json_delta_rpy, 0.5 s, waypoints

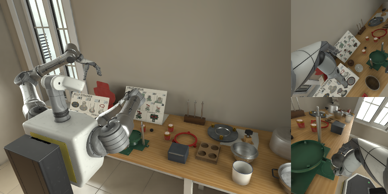R 492 25 92, 34 0 -94, 1 -100 0, 50, tips 13 17 134, 26 83 135, 7 83 135, -11 46 60. L 600 293 533, 0 0 -100, -94 34 0, 104, tips 9 10 133, 25 -112 135, 6 -113 135, -11 -113 131. Base. Camera -455 -686 995, 80 43 -43, 44 -89 -6

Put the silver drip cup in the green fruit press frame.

{"right": {"position": {"x": 2.9, "y": 1.9, "z": -24.6}, "rotation": {"roll": 0.6, "pitch": 0.7, "yaw": 0.1}, "grip": 0.34, "thumb": {"thumb_x": 0.0, "thumb_y": 15.0, "thumb_z": -2.0}, "index": {"index_x": -0.6, "index_y": -7.9, "index_z": -1.0}, "middle": {"middle_x": -0.2, "middle_y": -7.4, "middle_z": -1.4}, "ring": {"ring_x": 0.0, "ring_y": -0.2, "ring_z": 0.4}}, "left": {"position": {"x": -0.1, "y": 0.2, "z": 0.0}}, "base": {"forward": 0.0, "left": 0.2, "turn_left": 0.0}}
